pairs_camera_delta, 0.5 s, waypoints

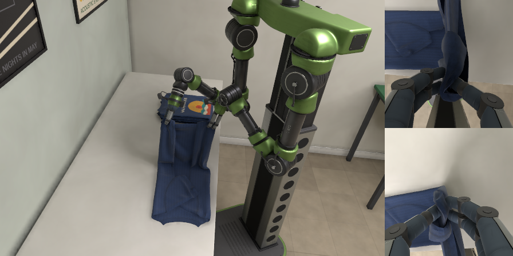R -122 -37 1526, -34 74 58, 10 -59 80, 2, tips 0 -16 144, 12 3 146, -12 2 146. L 93 -18 1517, -34 74 58, 10 -59 80, 1, tips 0 6 145, 12 -12 147, -12 -13 146. Base. Camera 1175, 5 -80 -59

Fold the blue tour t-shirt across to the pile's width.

R: position x=-4 y=+29 z=-30 rotation rx=-0.1 ry=+0.3 rz=-0.4 grip=-2 thumb thumb_x=+0 thumb_y=+28 thumb_z=-15 index index_x=+0 index_y=-22 index_z=-13 middle middle_x=+0 middle_y=-24 middle_z=-14 | L: position x=-4 y=+28 z=-29 rotation rx=-0.1 ry=+0.3 rz=-0.4 grip=-1 thumb thumb_x=+0 thumb_y=-30 thumb_z=-20 index index_x=+0 index_y=+27 index_z=-13 middle middle_x=+0 middle_y=+24 middle_z=-11 | base forward=+0 left=+0 turn_left=+0.0
